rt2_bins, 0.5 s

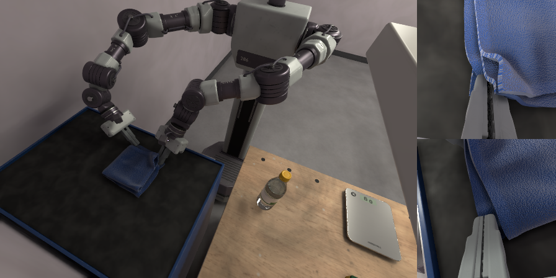R 608 -297 8, 12 70 -70, 99 -17 0, 0. L 641 -183 6, 58 -21 -79, -28 -96 5, 3. Camera 934 97 613, -62 -21 -76, -41 91 9

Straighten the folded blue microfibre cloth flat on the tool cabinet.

0 128 128 128 128 128 128 255 122 131 134 128 128 128 231
